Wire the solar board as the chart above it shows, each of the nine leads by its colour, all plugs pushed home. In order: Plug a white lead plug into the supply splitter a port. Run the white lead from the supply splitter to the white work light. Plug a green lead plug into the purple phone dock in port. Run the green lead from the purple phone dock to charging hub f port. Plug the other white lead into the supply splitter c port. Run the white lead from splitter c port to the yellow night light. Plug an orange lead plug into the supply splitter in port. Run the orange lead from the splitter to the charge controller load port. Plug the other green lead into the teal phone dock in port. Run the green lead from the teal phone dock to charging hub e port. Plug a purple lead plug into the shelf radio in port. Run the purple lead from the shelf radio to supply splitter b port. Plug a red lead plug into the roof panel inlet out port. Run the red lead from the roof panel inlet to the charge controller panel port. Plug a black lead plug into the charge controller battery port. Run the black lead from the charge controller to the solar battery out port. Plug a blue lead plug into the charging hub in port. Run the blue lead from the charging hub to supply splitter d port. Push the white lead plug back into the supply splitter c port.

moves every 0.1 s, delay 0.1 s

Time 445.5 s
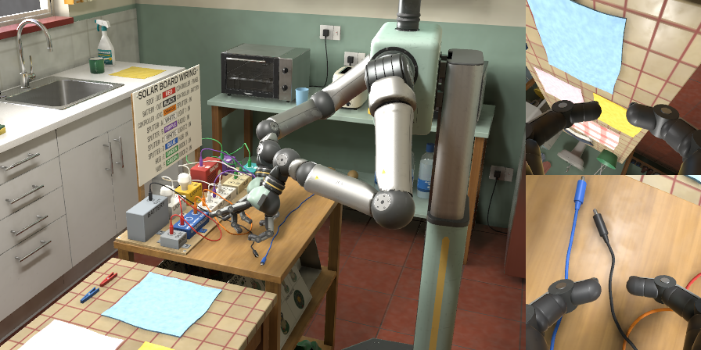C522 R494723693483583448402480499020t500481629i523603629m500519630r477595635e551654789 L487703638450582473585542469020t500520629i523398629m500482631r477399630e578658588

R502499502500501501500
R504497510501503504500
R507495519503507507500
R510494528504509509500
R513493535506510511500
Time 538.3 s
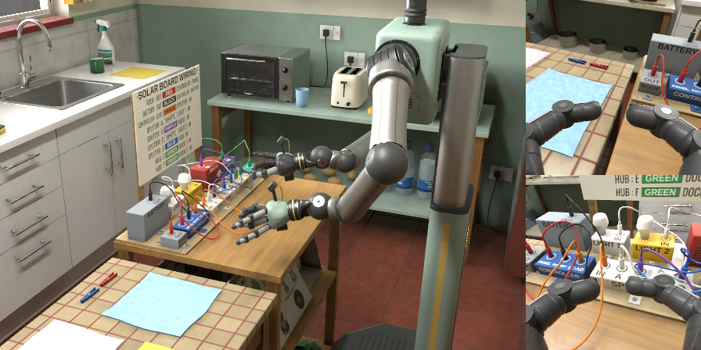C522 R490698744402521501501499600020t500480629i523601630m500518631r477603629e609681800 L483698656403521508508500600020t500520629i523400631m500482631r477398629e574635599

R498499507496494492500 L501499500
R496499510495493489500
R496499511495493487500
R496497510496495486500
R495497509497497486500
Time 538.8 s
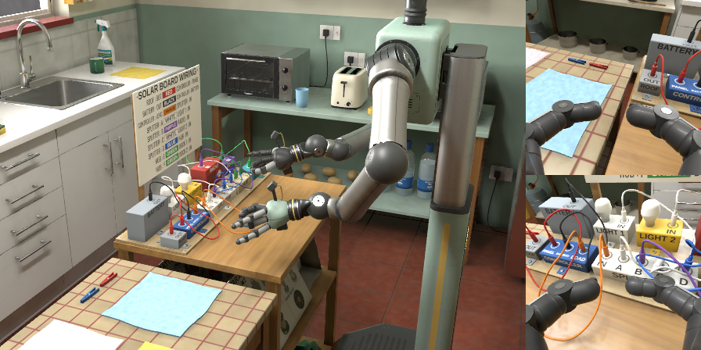C522 R488699748407536491493507600020t500480629i523601630m500518631r477603629e609679810 L483698656403521508508500600020t500520629i523400631m500482631r477398629e574635599

R494498508499499485500e488495506
R494498507500500485500e485497498
R492499507501503484500e483499488
R491500507502506484500e479499481
R491501505503509486500
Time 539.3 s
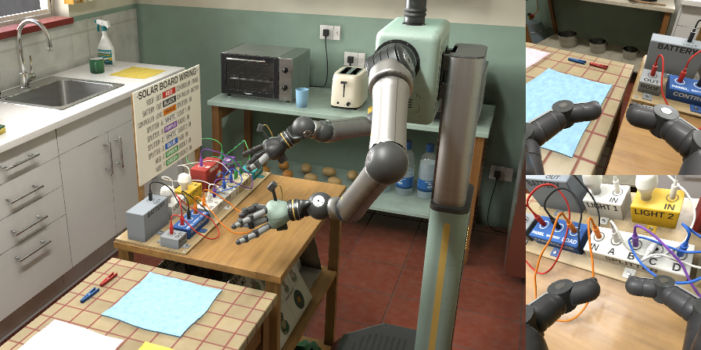C522 R484699752421560490495511599020t500480629i523601630m500518631r477603629e602677811 L483698656403521508508500600020t500520629i523400631m500482631r477398629e574635599

R492502503505510488500
R492504502507512490500
R492506502507514493500
R492508502508515497500
R493510503508515500500
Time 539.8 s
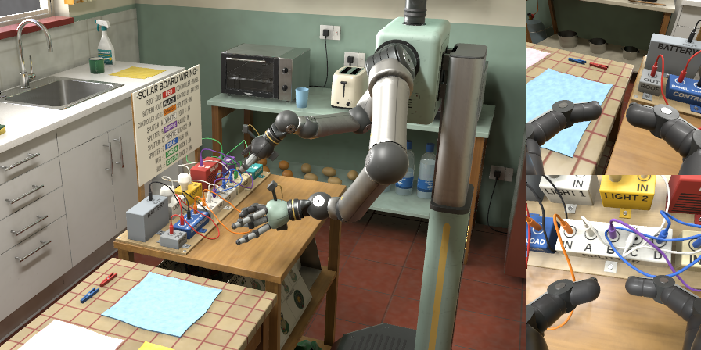C522 R479701754435575512518500598020t500480629i523601630m500518631r477603629e584671805 L483698656403521508508500600020t500520629i523400631m500482631r477398629e574635599

R494511503508514502500
R495512503508514504500
R496512503508514507500
R496512503508512508500
R497509502506509507500
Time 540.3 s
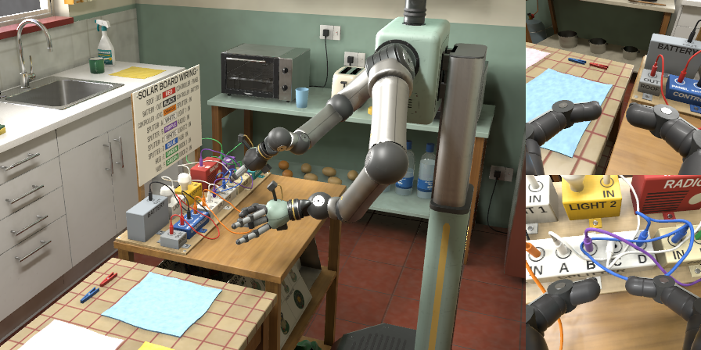C522 R475707757437566541545488588020t500480629i523601630m500518631r477603629e566658800 L483698656403521508508500600020t500520629i523400631m500482631r477398629e574635599

R499506502504507505500
R501503502502504503500
hold
hold
hold
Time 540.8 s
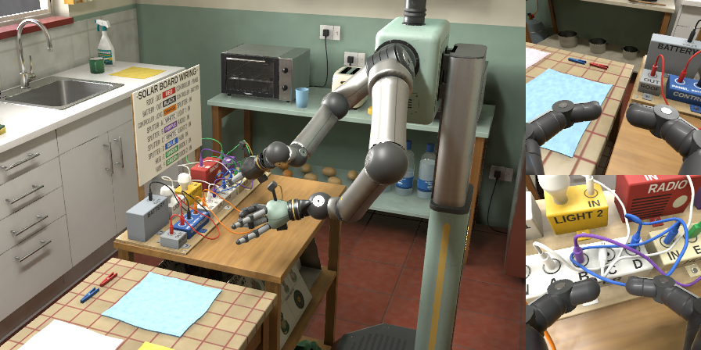C522 R474710758437558552555486582020t500480629i523601630m500518631r477603629e562655793 L483698656403521508508500600020t500520629i523400631m500482631r477398629e574635599

R495505503
R490511506
R489514508500501499500
R489514508
R493515506
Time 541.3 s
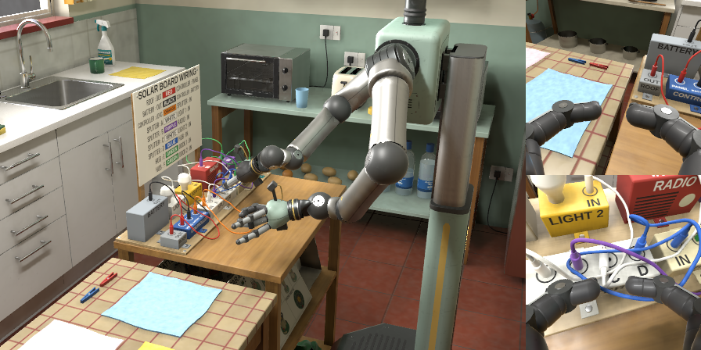C522 R469715760438559553556485582020t500480629i523601630m500518631r477603629e564658790 L483698656403521508508500600020t500520629i523400631m500482631r477398629e574635599

R496515505
R499512502
R500509501
R501505501
hold
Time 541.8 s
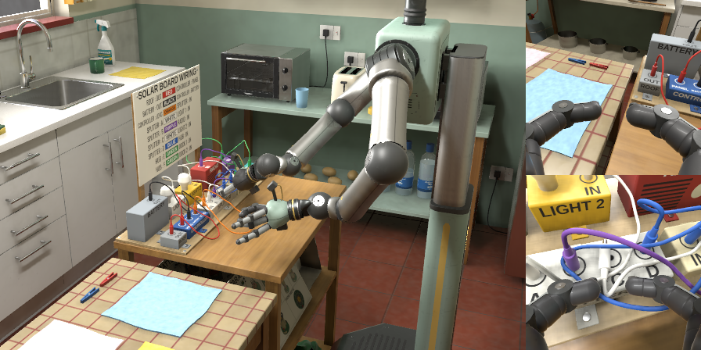C522 R467722762438558553556485582020t500480629i523601630m500518631r477603629e566660785 L483698656403521508508500600020t500520629i523400631m500482631r477398629e574635599

hold
hold
hold
R501499501
hold
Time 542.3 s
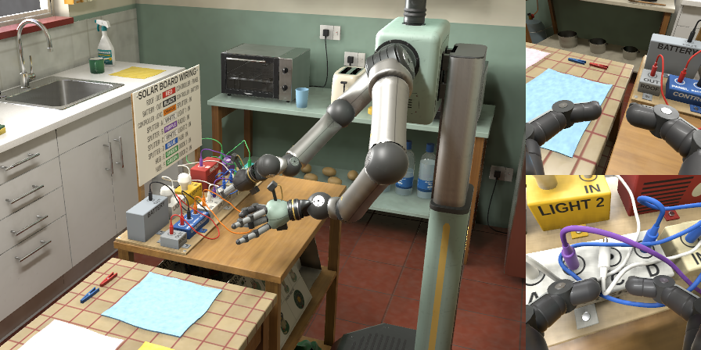C522 R467723762438559552556486582020t500480629i523601630m500518631r477603629e566660785 L483698656403521508508500600020t500520629i523400631m500482631r477398629e574635599

hold
hold
hold
hold
hold
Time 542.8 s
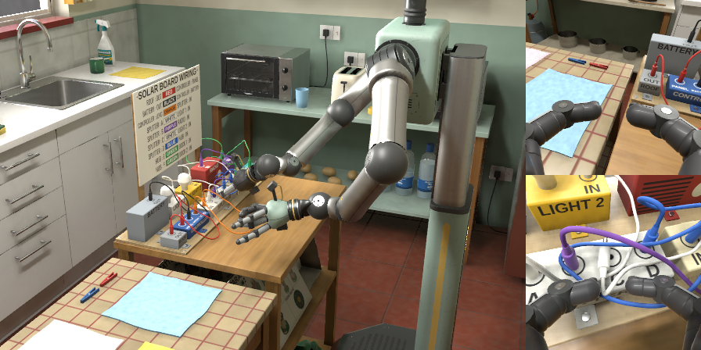C522 R467723762438559552556486582020t500480629i523601630m500518631r477603629e566660785 L483698656403521508508500600020t500520629i523400631m500482631r477398629e574635599

hold
hold
hold
hold
hold
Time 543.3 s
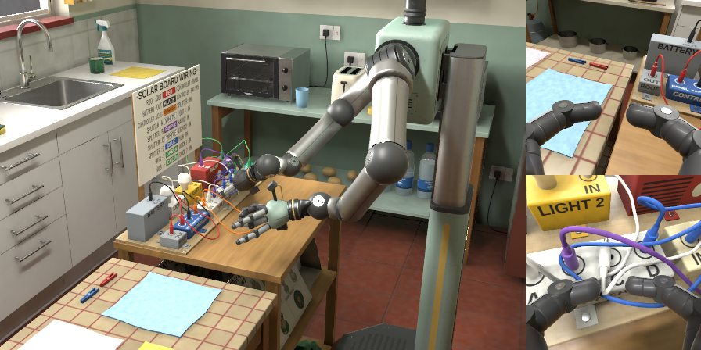C522 R467723762438559552556486582020t500480629i523601630m500518631r477603629e566660785 L483698656403521508508500600020t500520629i523400631m500482631r477398629e574635599

hold
hold
hold
hold
hold
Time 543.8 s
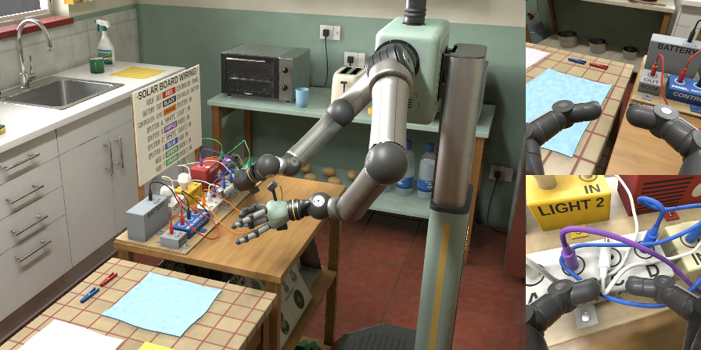C522 R467723762438559552556486582020t500480629i523601630m500518631r477603629e566660785 L483698656403521508508500600020t500520629i523400631m500482631r477398629e574635599

hold
hold
hold
hold
hold
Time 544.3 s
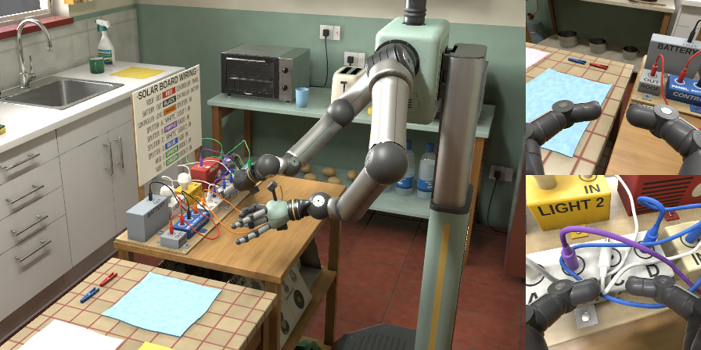C522 R467723762438559552556486582020t500480629i523601630m500518631r477603629e566660785 L483698656403521508508500600020t500520629i523400631m500482631r477398629e574635599

hold
R501499500
R501500499t500502500m500498500
Rt500505500m500495500
hold
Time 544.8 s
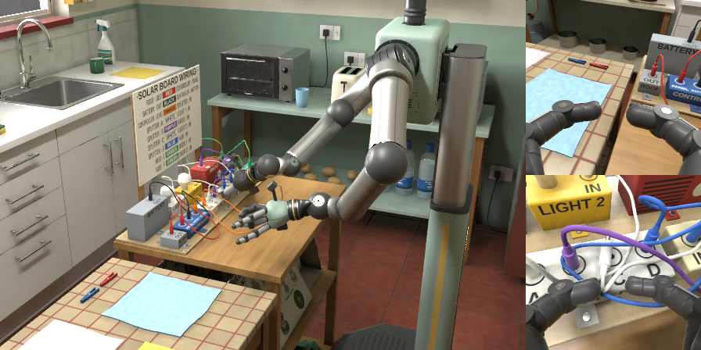C522 R467723762438559552556485582019t500481629i523601630m500517631r477603629e566660784 L483698656403521508508500600020t500520629i523400631m500482631r477398629e574635599

Rt500504500m500495500
Rt500504500m500495500
Rm500495500
Rt500504500m500495500
Rt500504500m500495500
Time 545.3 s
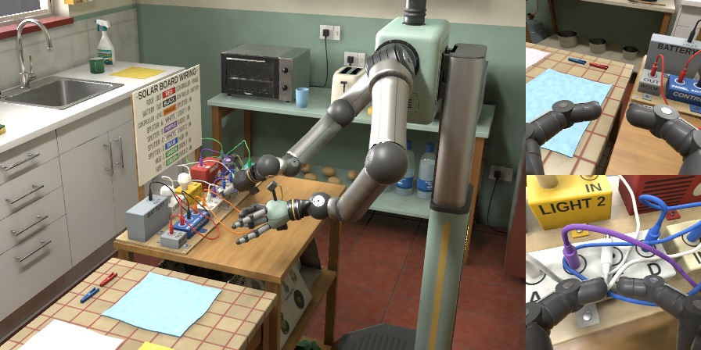C522 R467723762438559552556486582007t500486629i523601630m500510631r477603629e566660784 L483698656403521508508500600020t500520629i523400631m500482631r477398629e574635599

Rt500504500m500495500
Rt500505500m500495500
Rt500505499m500494499
Rt500505499m500494499
Rt500502498i500501499m500496498
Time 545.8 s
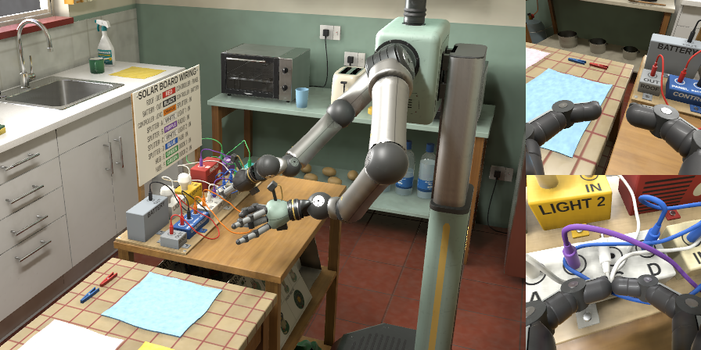C522 R467723762438559552556486582000t500490630i523601630m500506632r477603629e566660784 L483698656403521508508500600020t500520629i523400631m500482631r477398629e574635599

Rt500506496i500499500m500491494r500496503
Rt500509494i500496503m500487491r500494505
Rt500510494i500494505m500485490r500494505
Ri500494504r500494505
Ri500496503r500494505
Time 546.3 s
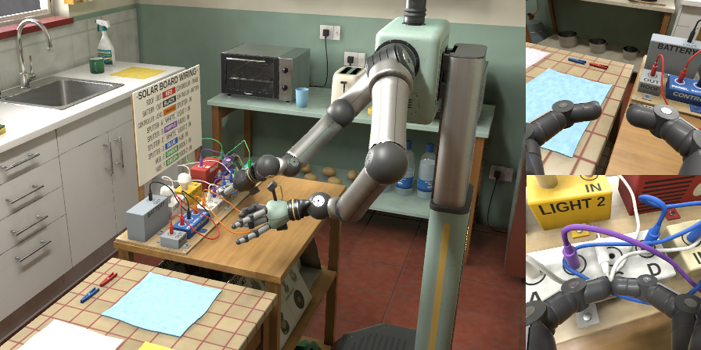C522 R467723762438559552556486582000t500490630i523594636m500505632r477597633e566660784 L483698656403521508508500600020t500520629i523400631m500482631r477398629e574635599

R502499500i500497502r500493505
R504497498i500499501r500493504
R508496495r500493504e498498503
R511495493r500493504
R512495492r500493504
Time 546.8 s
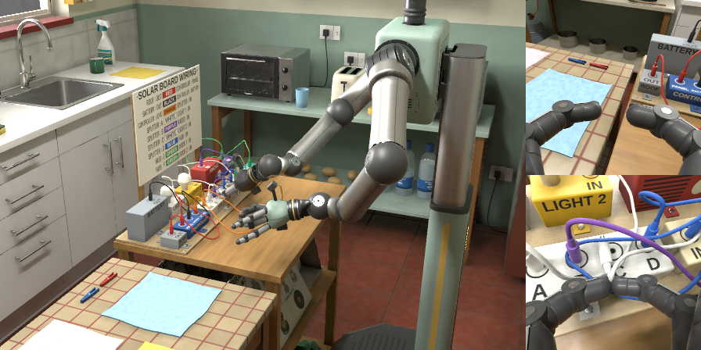C522 R469722760438558552556486582000t500490630i523589640m500505632r477588640e566660785 L483698656403521508508500600020t500520629i523400631m500482631r477398629e574635599

R514495491r500493504
R514495490r500493503
R509497494
hold
Rr500499501
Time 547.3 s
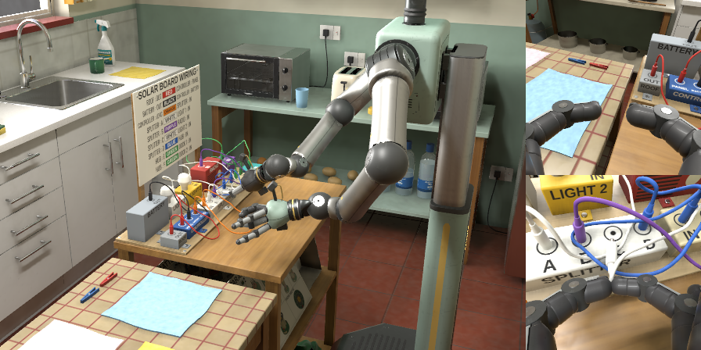C522 R474721756438558552556486582000t500490630i523589640m500505632r477578645e566659786 L483698656403521508508500600020t500520629i523400631m500482631r477398629e574635599

hold
R503499500500499500500
R509498500500493499500
R516498500499487499500
R519499500499485498500
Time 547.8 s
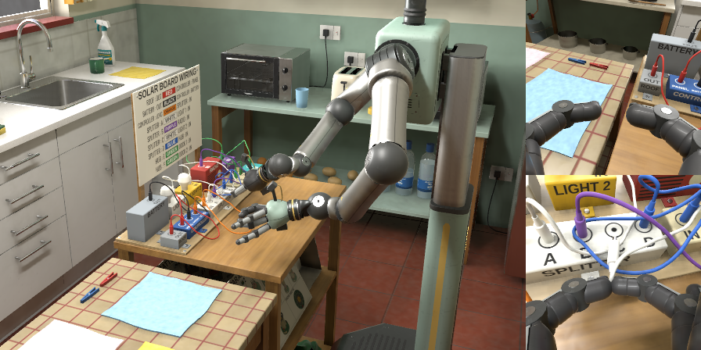C522 R476720755435559548549485586000t500490630i523589640m500505632r477578645e566660789 L483698655403521508508500600020t500520629i523400631m500482631r477398629e574635599

R518499500499485498500
R515500500499485498500
R511501500499486498500
R509500500499486498500
R509501501499486497500
